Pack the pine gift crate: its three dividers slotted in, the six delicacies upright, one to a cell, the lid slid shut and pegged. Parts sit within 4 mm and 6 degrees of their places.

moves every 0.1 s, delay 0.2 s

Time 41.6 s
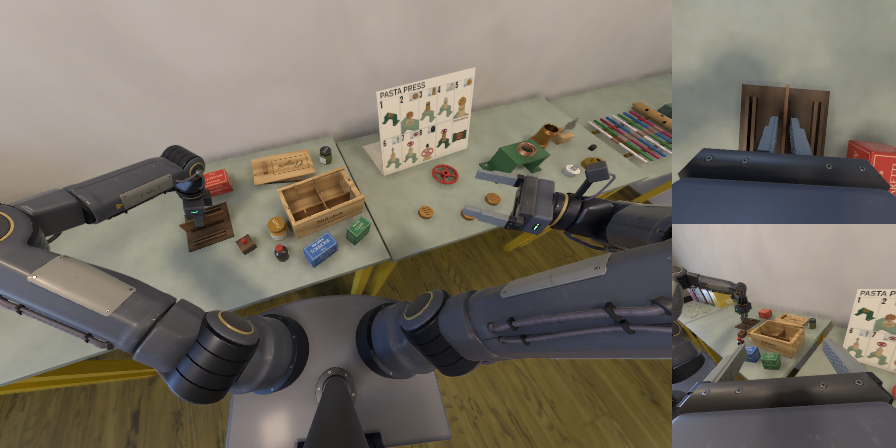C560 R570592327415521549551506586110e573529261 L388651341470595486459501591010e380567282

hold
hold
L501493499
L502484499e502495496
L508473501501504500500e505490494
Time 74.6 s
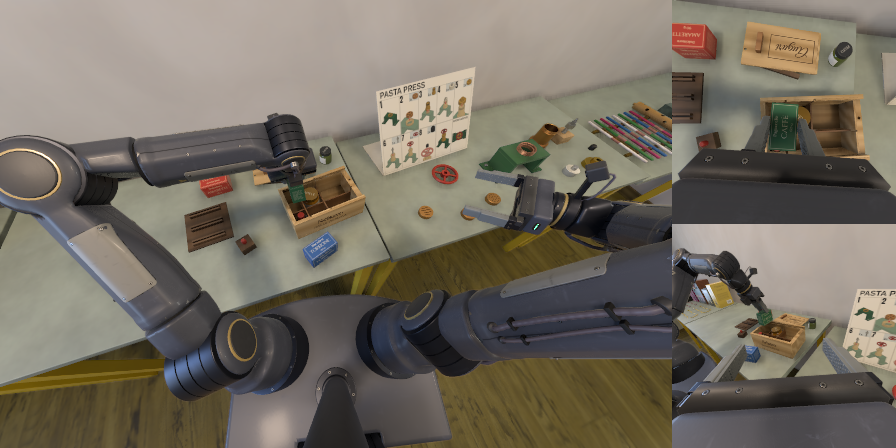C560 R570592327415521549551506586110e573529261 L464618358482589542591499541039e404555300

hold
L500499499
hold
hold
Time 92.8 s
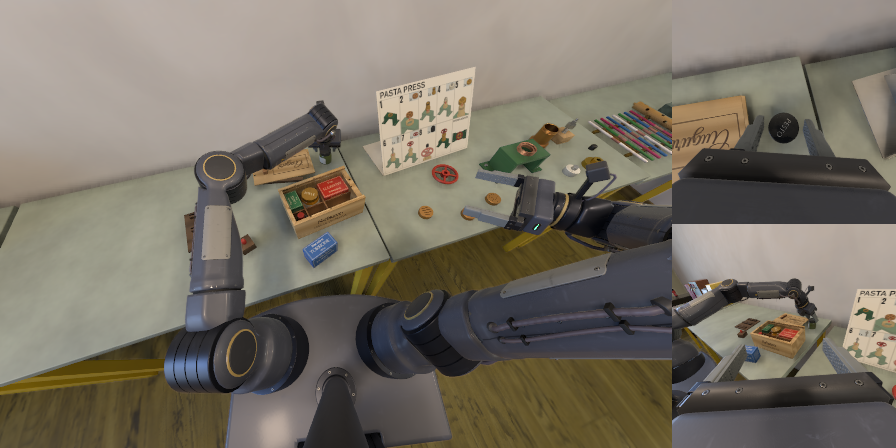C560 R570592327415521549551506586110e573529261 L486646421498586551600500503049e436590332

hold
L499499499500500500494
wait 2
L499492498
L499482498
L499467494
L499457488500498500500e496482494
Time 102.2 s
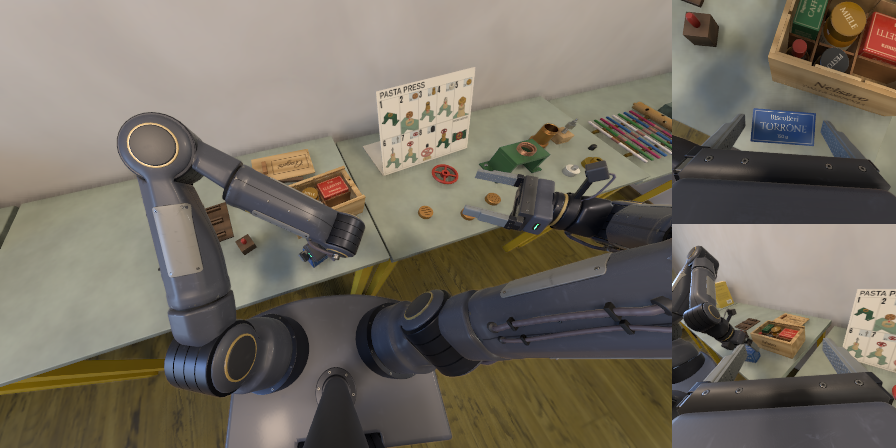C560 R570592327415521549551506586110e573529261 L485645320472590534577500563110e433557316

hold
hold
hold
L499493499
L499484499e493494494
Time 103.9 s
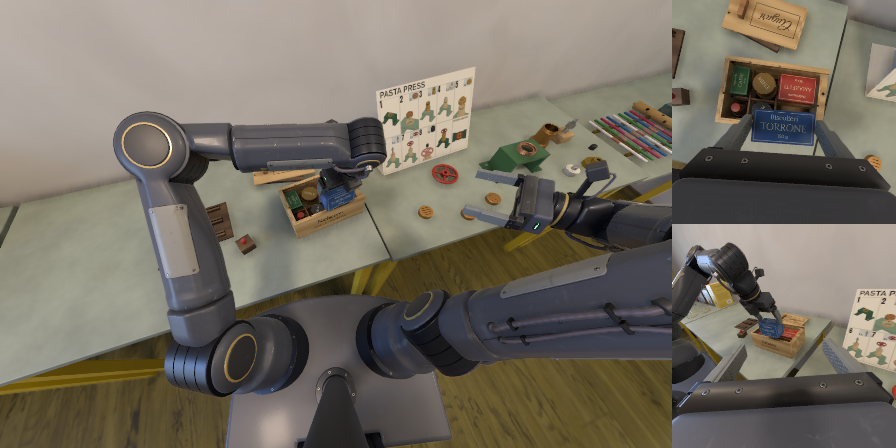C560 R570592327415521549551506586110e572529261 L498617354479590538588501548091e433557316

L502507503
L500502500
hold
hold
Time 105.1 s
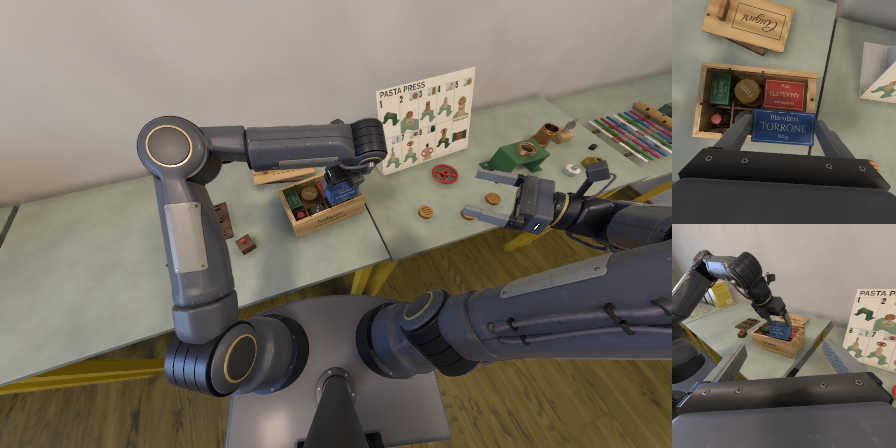C560 R570592327415521549551506586110e572529261 L500623360481590539589500545091e436561319

L499518499
L500519499
L500519498
L499517498e501510506
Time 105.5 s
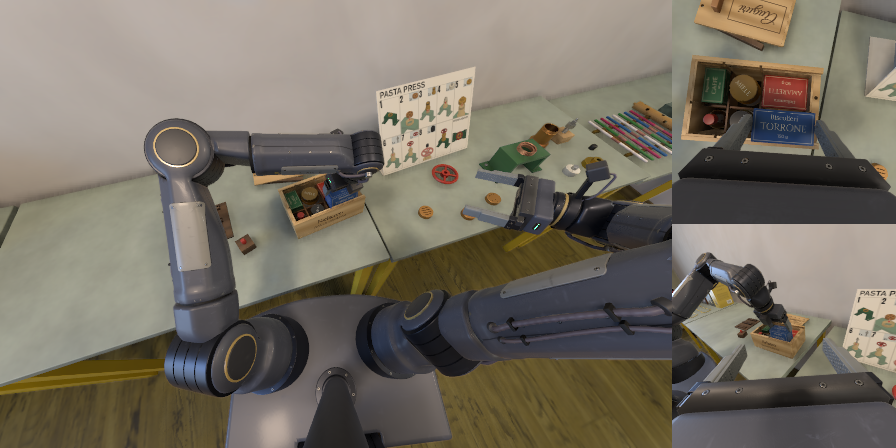C560 R570592327415521549551506586110e572529261 L500630360481590539589500545091e436564321

L499515499
L499510499
L499505499
L499502498
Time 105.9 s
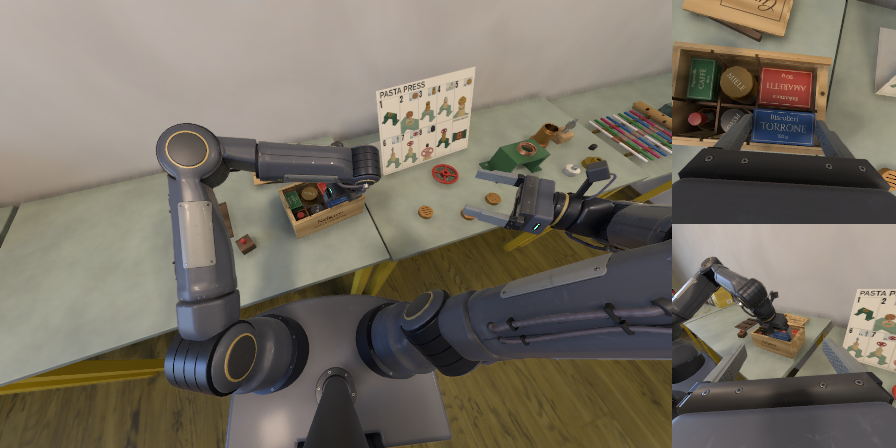C560 R570592327415521549551506586110e572529261 L500638360481590539589500545091e437567323

hold
L499499499
hold
L499499499500500500506
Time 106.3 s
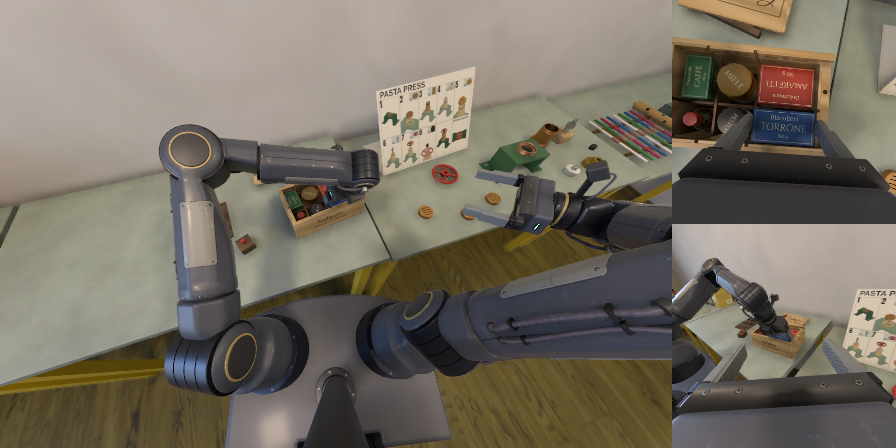C560 R570592327415521549551506586110e572529261 L500639360481590539589500545091e437568324

hold
hold
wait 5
L500494499
L500486499
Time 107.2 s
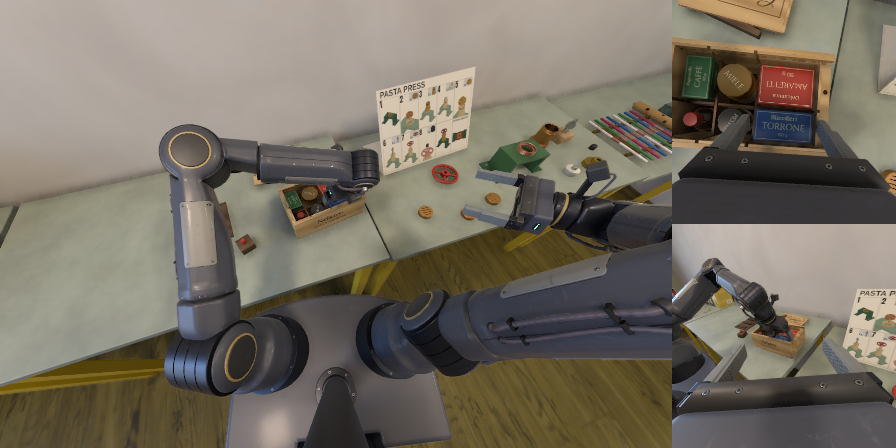C560 R570592327415521549551506586110e572529261 L500639360481590539589500545097e437568324

L499474499
L499465499
L499460499
L499461499e499488492
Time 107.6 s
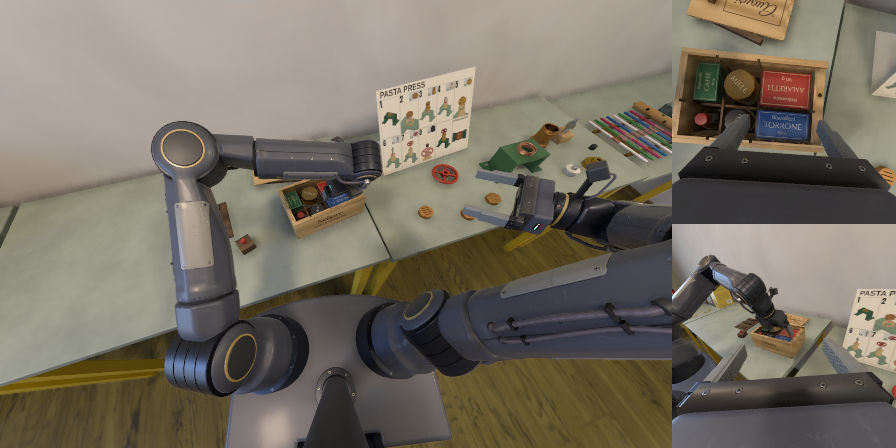C560 R570592327415521549551506586110e572529261 L500630360481590539589500545097e436563321

L499471499
L499483499
L499491499
hold
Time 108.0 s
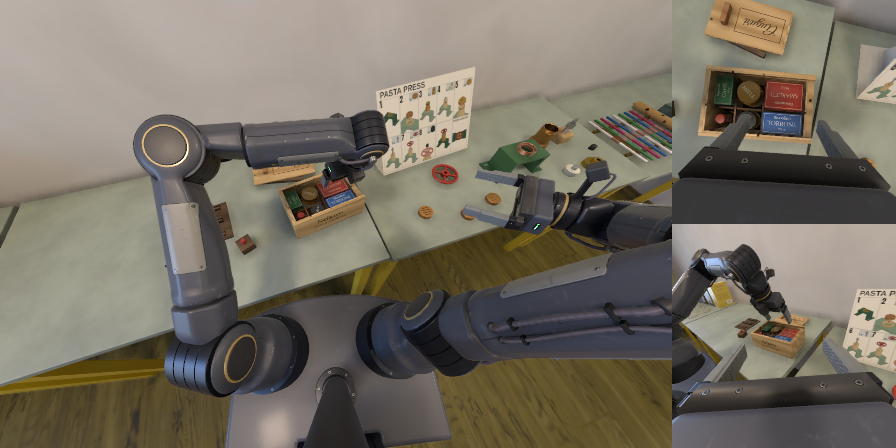C560 R570592327415521549551506586110e573529261 L500617360481590539589500545097e436559318

hold
hold
B499498495
B496491482
B492483465
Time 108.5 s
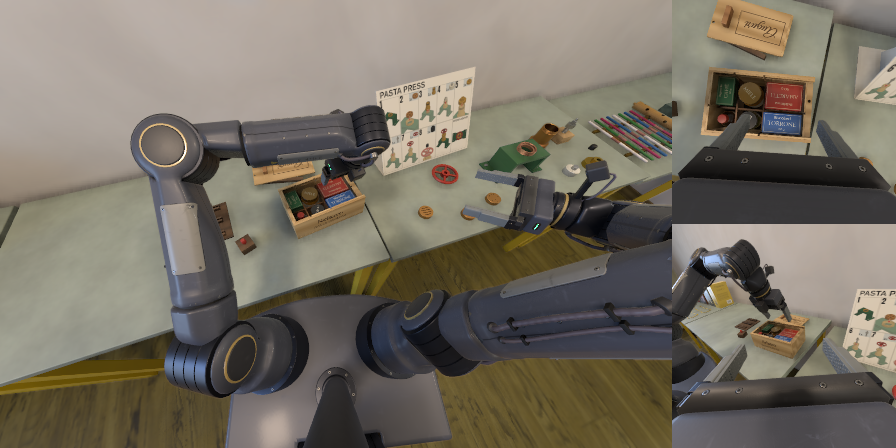C560 R570592327415521549551506586110e573529260 L500616360481590539589500545097e437559318

B488476451
B486472442
B485470438
B487472443
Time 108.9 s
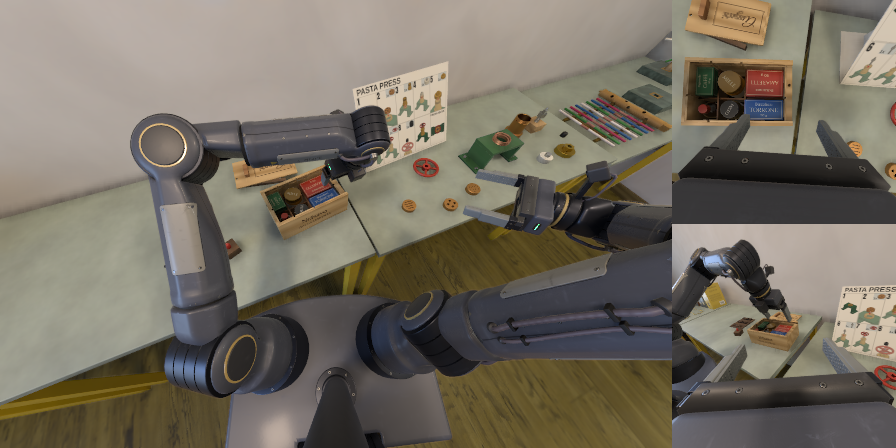C560 R570592327415522549551506586110e573529260 L500616359481590539589500545097e436559318

B490478455
B494487473
B497495489
hold
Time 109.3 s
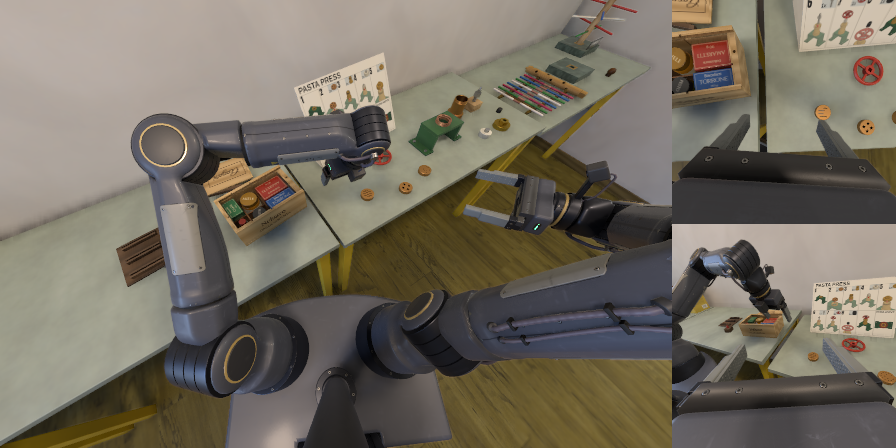C560 R569592327415521549551506586110e572529260 L500616360480590539589500545097e436559318

hold
hold
hold
hold
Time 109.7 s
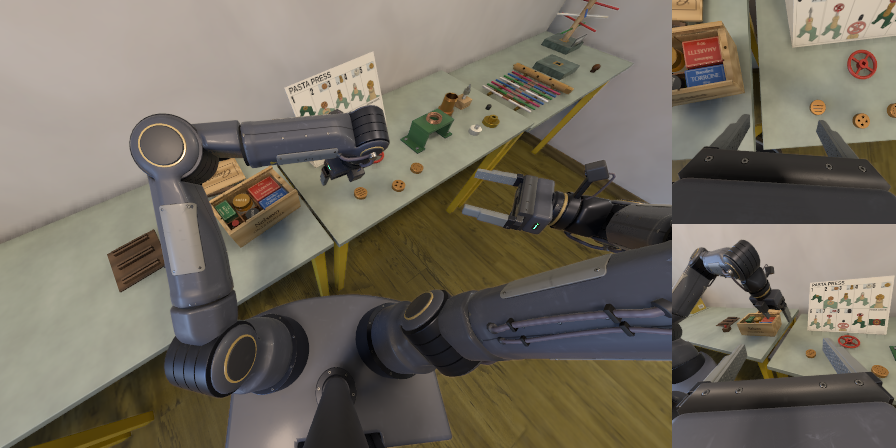C560 R569592327415522549551506586110e573529260 L500616360481590539589500545097e436559318

hold
L491500500500497500478
L481501502500494500500
L465503505500489500500
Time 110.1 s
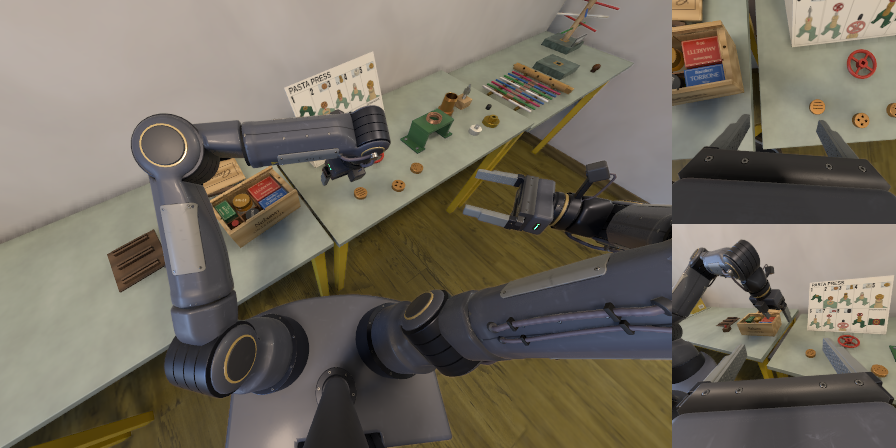C560 R570592327415521549551506586110e572529261 L500616360481590539589500545097e436559318

L451504508500483501500
L441505509500479501500e470499491
L435506510501477501500e468500489
L432506510501477501500e468500488
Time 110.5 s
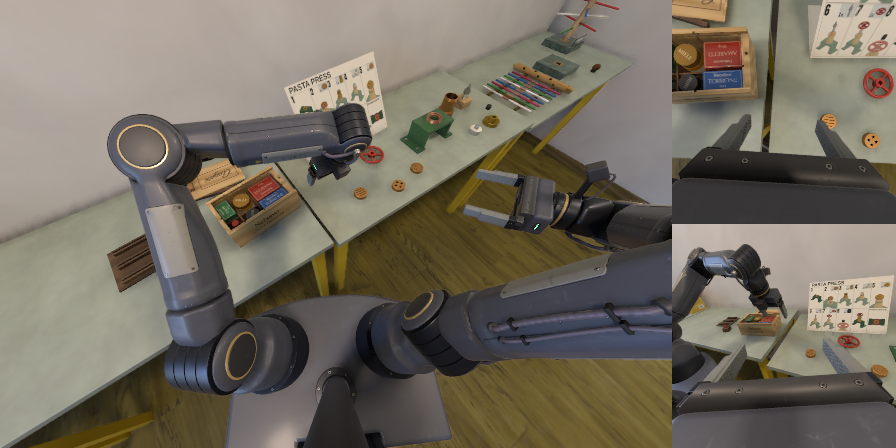C560 R570592327415521549551506586110e572529261 L487618362474590535581500559085e428558315

L432505510500477501500
L434506510500477501500
L433506510500476501500
L436505509500477501500e480505492
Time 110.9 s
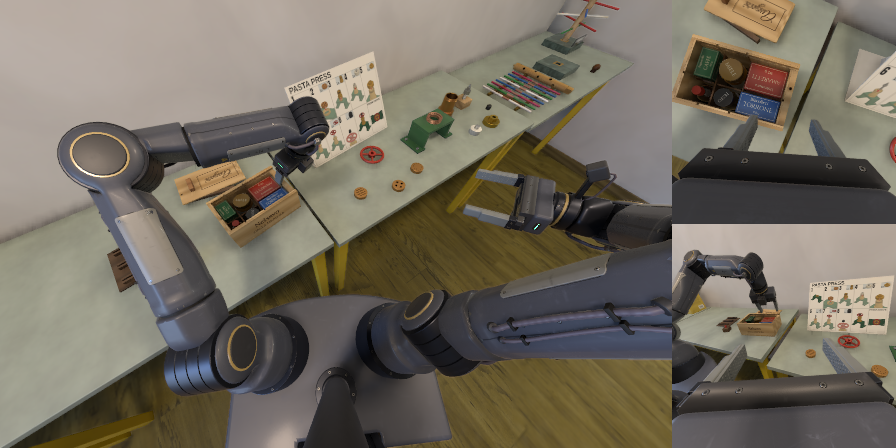C560 R570592327415521549551506586110e573529261 L458621366463590525556501583075e415558310

L435506509500477501500e481508494
L435507510501477501500e484509496
L434506510501477502500e486510499
L436505509500478502500e488513502
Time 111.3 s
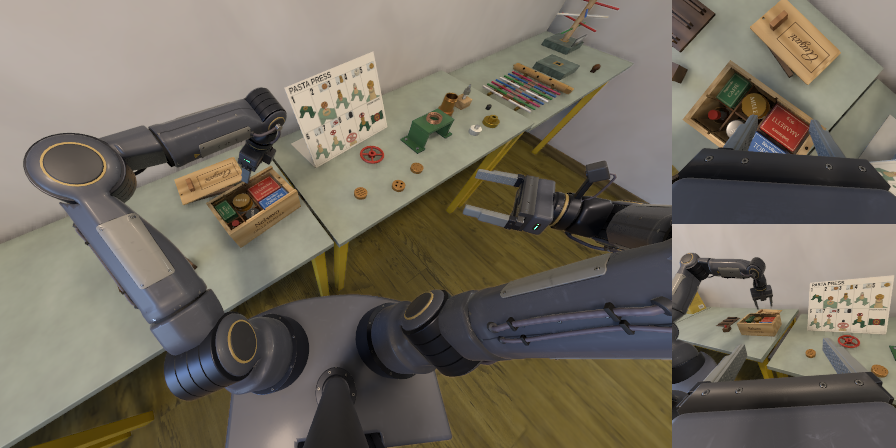C560 R570592327415521549551506586110e573529261 L430624371456589510524501597075e406559306

L436506509500477501500
L436507509501477501500
L436507510501477501500
L438511510500478501500
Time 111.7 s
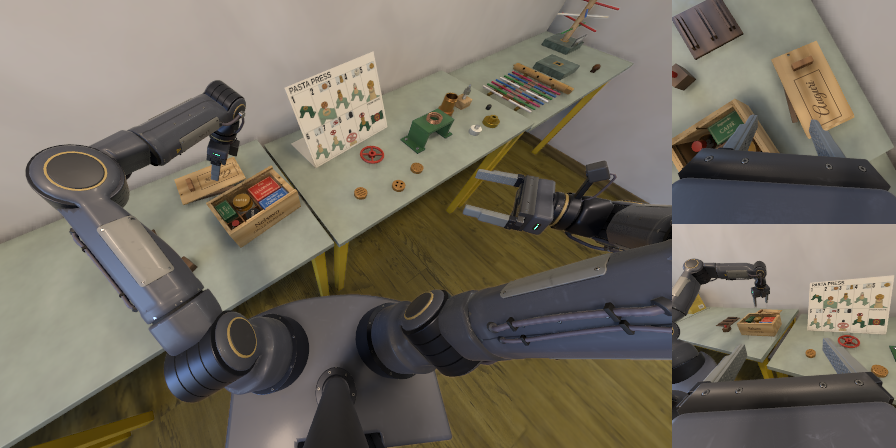C560 R570592327415521549551506586110e573529261 L398627376454588491484501599075e400567307

L441518509500479501500
L454528507501483502500
L466534505501487502500
L482530503500493501500
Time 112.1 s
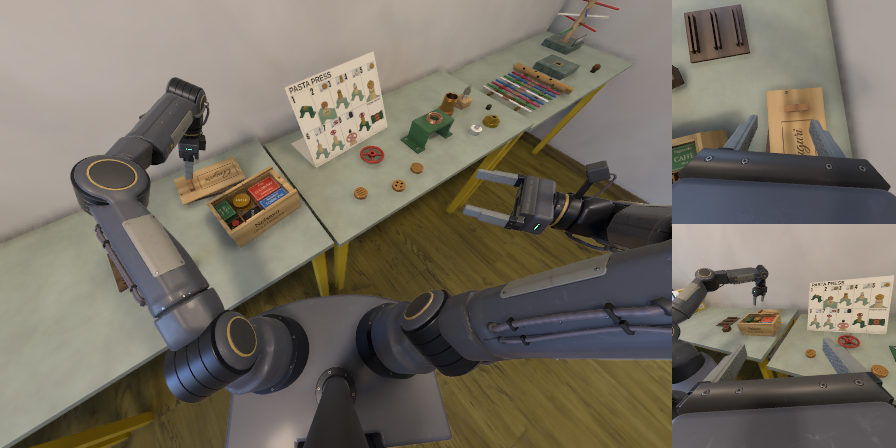C560 R570592327415522549551506586110e573529261 L371634380458588477453501588075e400581316

L494520501
L500510500
hold
hold
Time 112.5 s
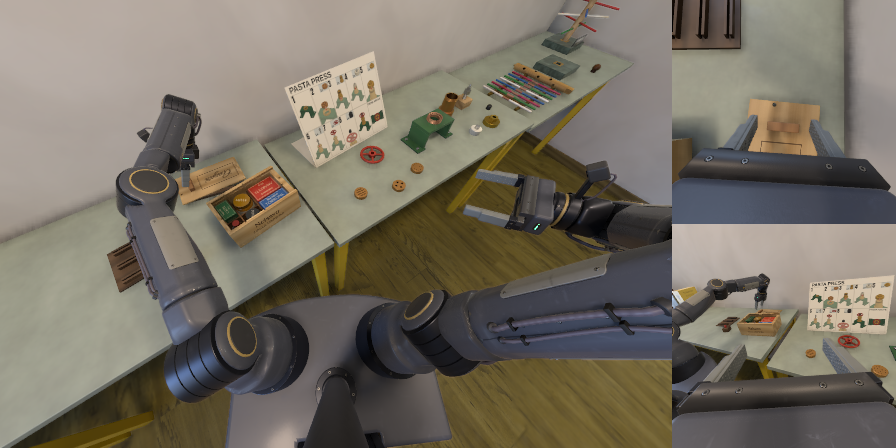C560 R570592327415522549551506586110e573529260 L364645381460588473445501583075e401589319

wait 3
L501499499
L502499499
hold
hold
